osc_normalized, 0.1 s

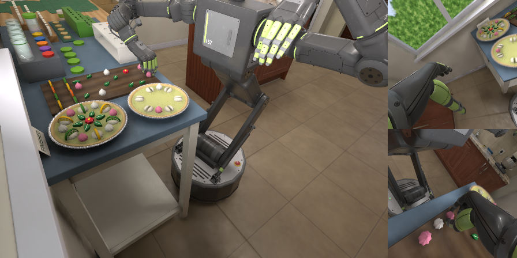R 319 -185 889, -2 2 -100, -35 94 3, 9, tips 15 30 125, 15 66 125, 7 43 74, -10 40 66, -21 39 60. L 297 307 1146, 0 0 -100, -100 0 0, 96, tips 15 12 123, 21 -106 124, 4 -106 125, -13 -107 122, -28 -104 102. Base. Camera 814 513 1339, -57 -47 -68, -69 72 8

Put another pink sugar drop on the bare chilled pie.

[0.000, 0.000, 0.000, 0.000, 0.000, 0.000, 0.84, 0.000, 0.006, -0.002, 0.000, 0.000, 0.000, 0.000, 0.000, 0.000, 0.000, 0.000, 0.000, 0.000, 0.000, 0.000, 0.000, 0.000, 0.000, 0.000, 0.000, 0.000, -1.00, 0.000, 0.000, 0.000, 0.000, 0.000, 0.000, 0.000, 0.000, 0.000, 0.000, 0.000, 0.000, 0.000, 0.000, 0.000, 0.000, 0.000, 0.000]
